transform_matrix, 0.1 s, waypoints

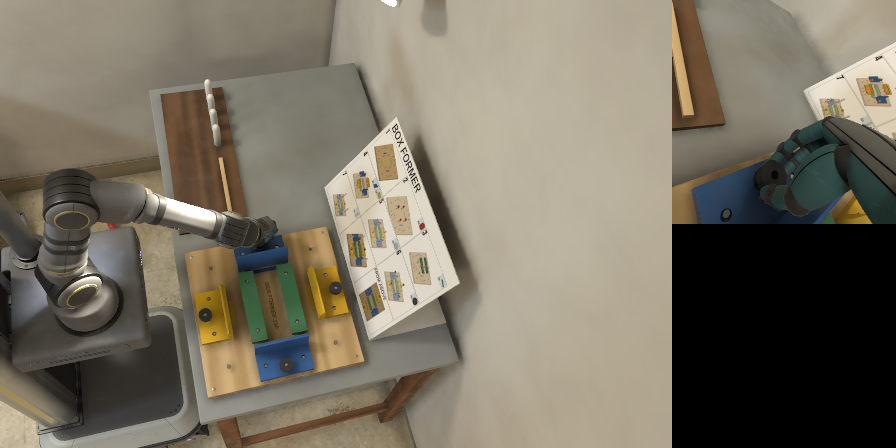R 459 61 56, -9 -3 -100, 85 52 -9, 20, tips 12 22 104, 20 55 105, 4 54 105. Base. Camera 354 -593 1375, 20 44 -88, 97 -24 9
matrix: -0.521 0.849 -0.085 0.459 0.853 0.521 -0.028 0.061 0.021 -0.087 -0.996 0.056; gripper: 0.020; thumb: 0.012 0.022 0.104; index: 0.020 0.055 0.105; middle: 0.004 0.054 0.105
base: 0.000 0.000 0.000

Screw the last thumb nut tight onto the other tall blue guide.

matrix: -0.313 0.946 -0.082 0.459 0.949 0.314 0.002 0.061 0.027 -0.078 -0.997 0.056; gripper: 0.006; thumb: 0.016 0.049 0.094; index: 0.018 0.040 0.100; middle: 0.004 0.041 0.099
